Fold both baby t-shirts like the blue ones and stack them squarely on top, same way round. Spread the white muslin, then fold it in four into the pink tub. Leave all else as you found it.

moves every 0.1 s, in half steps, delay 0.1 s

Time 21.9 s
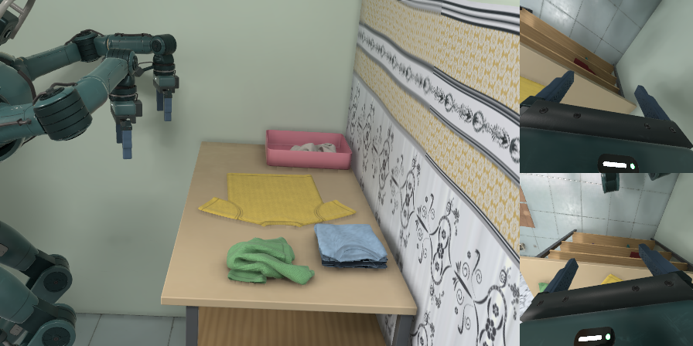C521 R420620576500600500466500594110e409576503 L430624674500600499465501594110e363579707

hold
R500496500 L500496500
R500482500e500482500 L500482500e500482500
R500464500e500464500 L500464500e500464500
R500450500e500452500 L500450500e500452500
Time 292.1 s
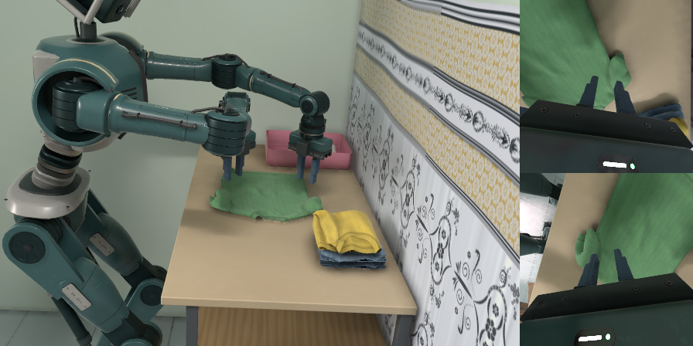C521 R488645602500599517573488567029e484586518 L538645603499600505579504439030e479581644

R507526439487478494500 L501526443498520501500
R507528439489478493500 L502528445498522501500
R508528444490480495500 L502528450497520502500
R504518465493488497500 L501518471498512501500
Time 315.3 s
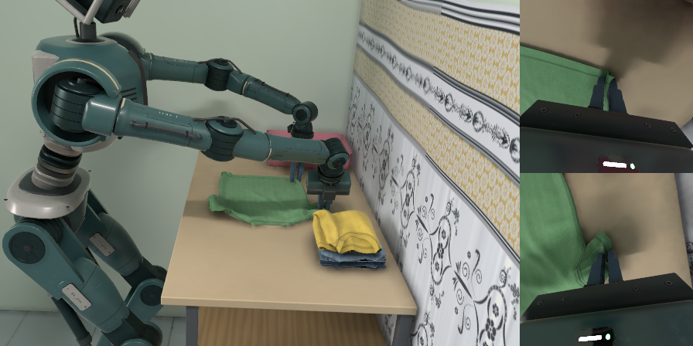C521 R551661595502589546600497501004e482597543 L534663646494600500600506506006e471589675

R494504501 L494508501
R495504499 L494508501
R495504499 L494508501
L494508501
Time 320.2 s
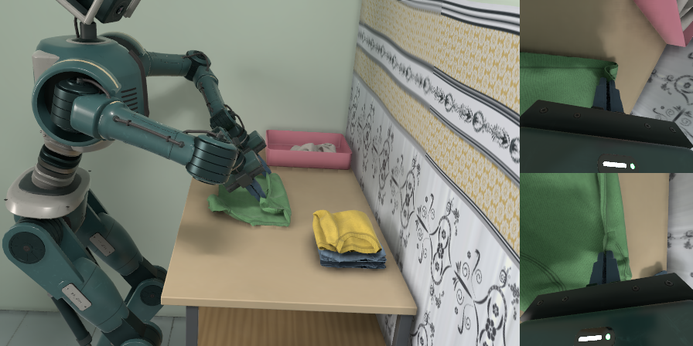C521 R507654591556578528580440508003e479595503 L513658644564576514575435508003e451589701

R486502499497502499500 L493502500504496500500
L496502500503498498500
L500500500
hold
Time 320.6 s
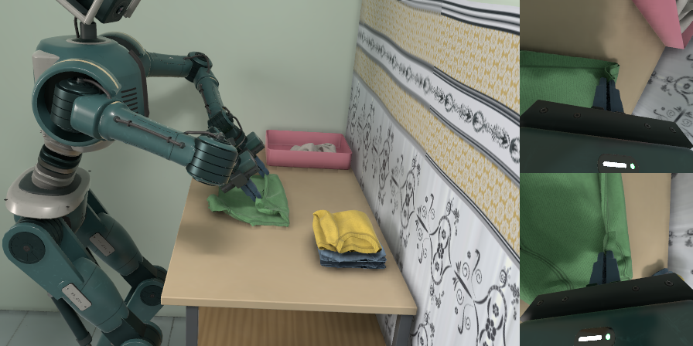C521 R505654591556578527580440508003e479596504 L512658644564575517575434508003e452589700

hold
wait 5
R500500500499500498507 L498498501500500500510
R497500499499500498516 L497498499500500500516
R497500499500500500500e503490501 L497496499
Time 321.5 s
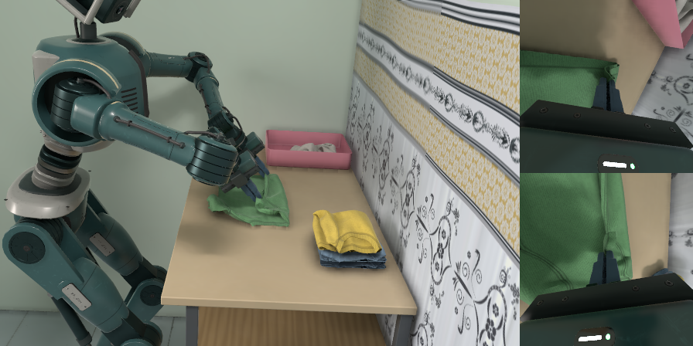C521 R505654591556578526580440508005e480596504 L512658644564575517575434507004e452589700

R497498499500500500514e503490501 L497496499500500500514
R496496500500500500500e500498500 L497494499
R494494501e500500500 L495492499
R493488500501500506500 L492484498501500506500
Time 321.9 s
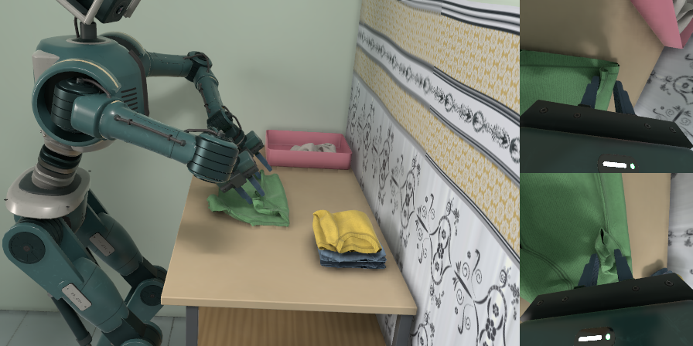C521 R504654591557578526580440508028e480595504 L511657644564575517575434508027e452589700

R488478500504500510500 L488478500500500512500
R485466498504498510500 L483470499499500514500
R480462498502498511500 L478466499502500515500
R477466497503498512500 L474470500502500515500
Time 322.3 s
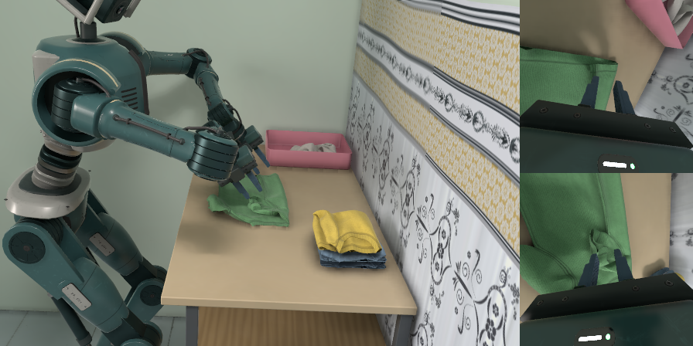C521 R501649591552581528583445507028e480591502 L508652644558580517580440507027e451584701

R476474498503500512500 L474478500502500515500
R474486500502500515500 L474488500502500518500
R474494500503500517500 L474496500503500520500
R471500499504500518500 L474500500503502520500e505482497
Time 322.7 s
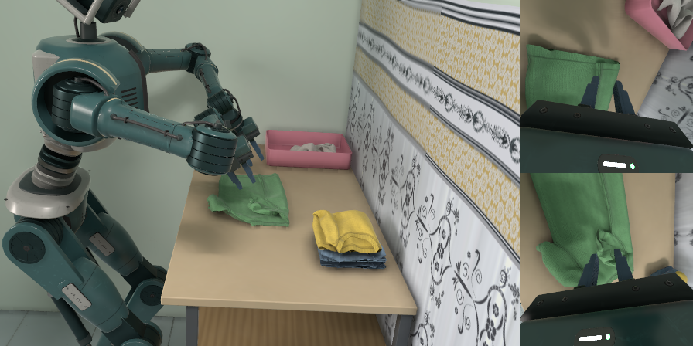C521 R497644591545584530587452507028e480589501 L503648644550585518585448507027e451582702

R468500498504502518500 L474502500503502520500e505484497
R468500498504502518500 L472502501503502520500
R466502498504502518500 L471504502503502520500
R463502497504502518500 L469504500503502520500
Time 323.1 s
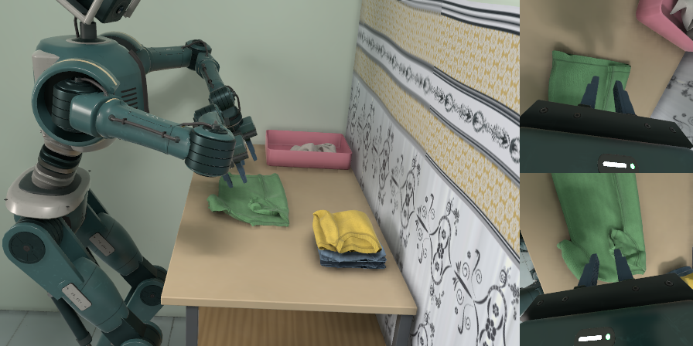C521 R491644590533589532593463504028e479589499 L498648644538591519592461505027e452579701

R463502497503500517500 L469506500503500520500
R461502498503500517500 L468506501503500520500
R458502497504502518500 L465508500503502520500
R456502497504502518500e496500493 L464510499503502520500
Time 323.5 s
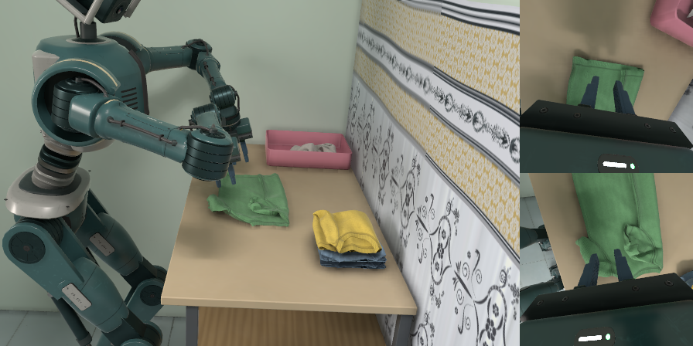C521 R483644590522591534597475503028e478591497 L491649644525595520596474504027e452579701

R455504495504500518500 L464514499503502520500
R453504496503500520500 L462516500503502520500
R454504498503502517500 L463516501504502518500
R471502499502502511500 L477510500503500512500
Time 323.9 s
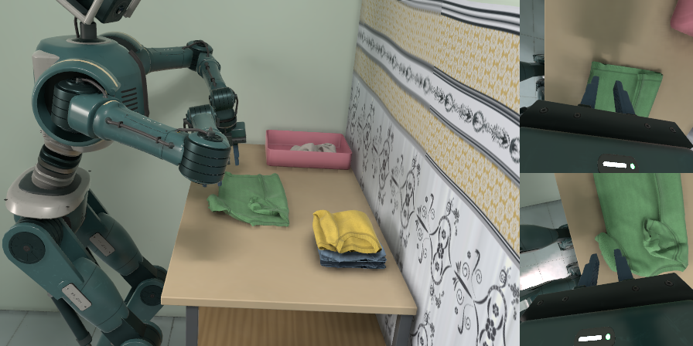C521 R473645589510592537599489502028e477591495 L484651643512597522599488502027e453580700

hold
R500500500
hold
R501502502500500500503 L500500500
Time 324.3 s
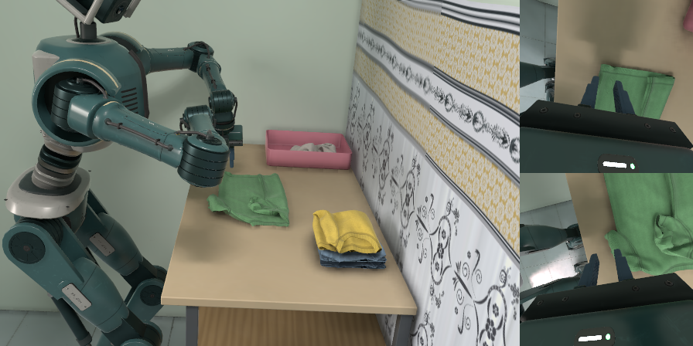C521 R470645589506593537600493501028e476592494 L481653643507597523600493501027e453581700

R507508507 L498506501
R512514516 L499510503
R513518518 L499516503
R510518517 L499518503
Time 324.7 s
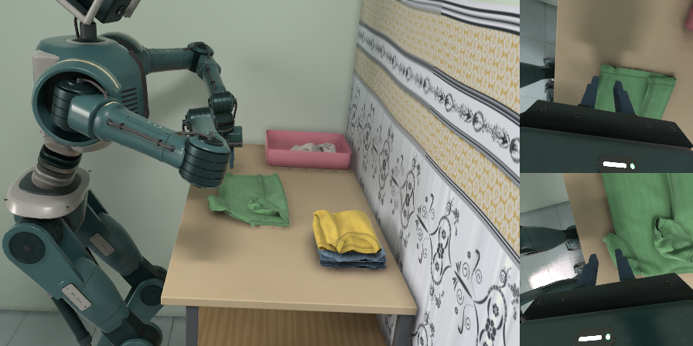C521 R471647591506593537600493501031e477593496 L480654644507597523600493501027e453581700

R506520513 L497518502
R502524511500500500503 L498518504
R501528509 L498520504
R499528510 L499522503
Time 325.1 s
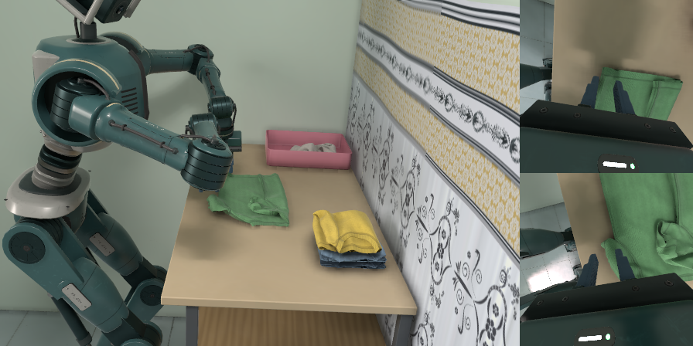C521 R472652593506593537600494501034e477596499 L480658644507597523600493501027e453583700

R499530510 L497520502
R500534507 L498518504
R500538504 L499516503
R501534502 L499512503
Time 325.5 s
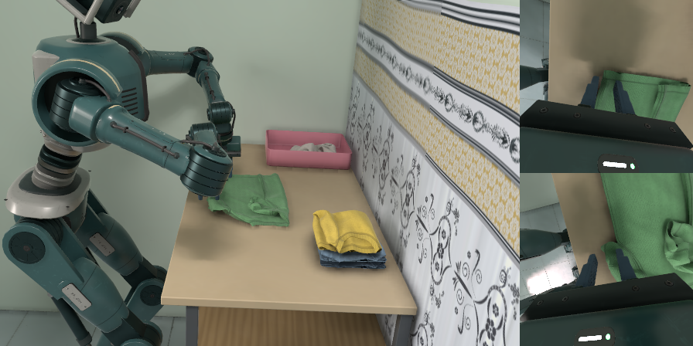C521 R472659595506593537600494501034e477600501 L479662645507597523600493501027e453585700

R501522502 L500508500
hold
R500506500
hold
R500506500500500500494 L500506500499500498496
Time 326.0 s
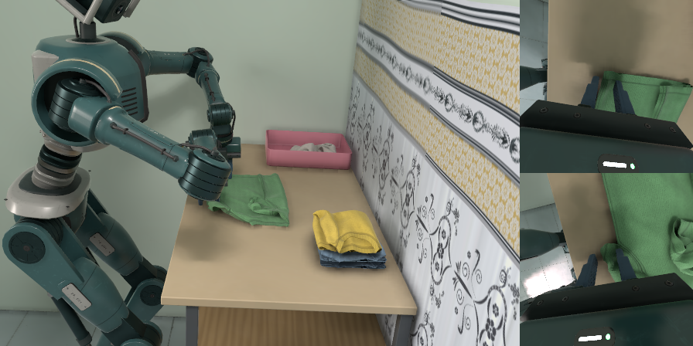C521 R472662595506592538600493501034e477602501 L479663645507597523600493501027e453586700

R503506501
R503506501499500503493 L504506500500500500492
R504506500 L510506501500500500500
R504506500499500503493 L513506502499500498494
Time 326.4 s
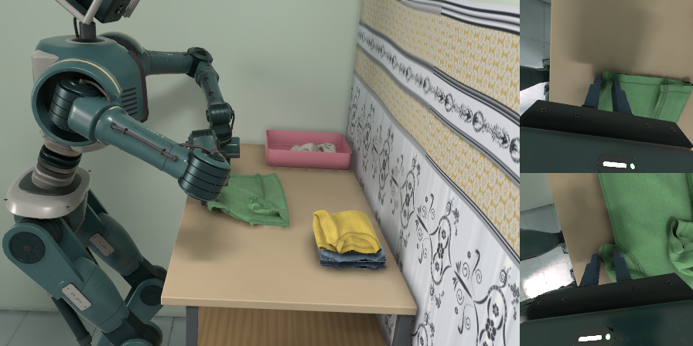C521 R473662596507592538600492501023e477602501 L479663645506597523600493501019e453586700

R506506499 L510504501
R504506500498500501494 L505504501500500500497
R506506499 L507504500
R506506499498500501497 L505504501500500500497
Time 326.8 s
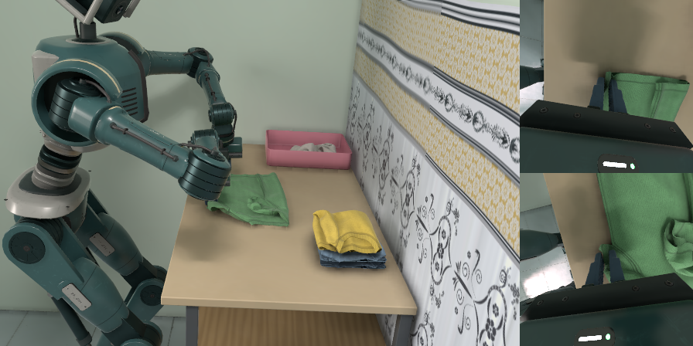C521 R474661596507592538600493501010e477602501 L481663645507597523600493501009e453586700

R509506499 L505504501
R507508500499500503495 L505504501
R507508500 L505504501
R506506499500500500500 L505504501
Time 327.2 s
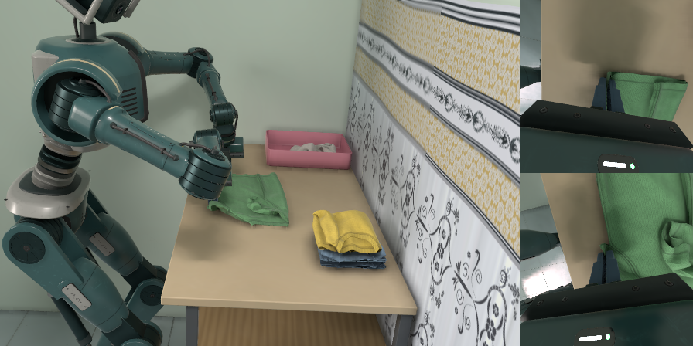C521 R475661596506592538600493501003e477602501 L482663645507597523600492501004e453586700

Le503494498
R503508498 L503504501
hold
hold
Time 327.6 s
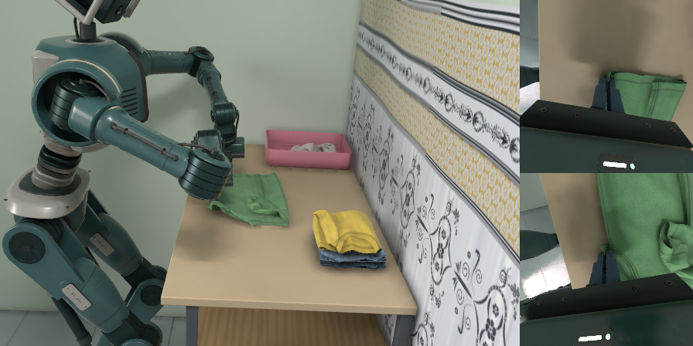C521 R476661596506592538600493501003e477602501 L482663645507597522600492501004e454585699

hold
R503494498499500505500 L503496501500500504500
R504480500498500508500 L503486501501500509500
R507470500499500510500e507474500 L504480500500500512495
R507468500499500510500 L504478500500500512500
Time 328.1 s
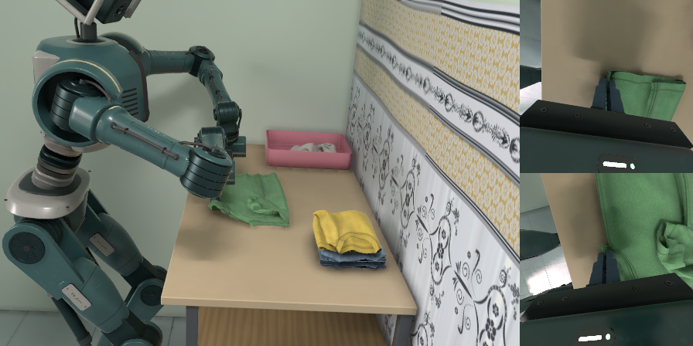C521 R476659596503593537600496501003e477601501 L483661645503597523600496501004e454584699

R509470499499500510500 L504480500500500512500
R510476501500500512500 L504484500500500512500
R513478499501500513500 L507486500499500514500
R516480500499500514500 L510488501500500519500
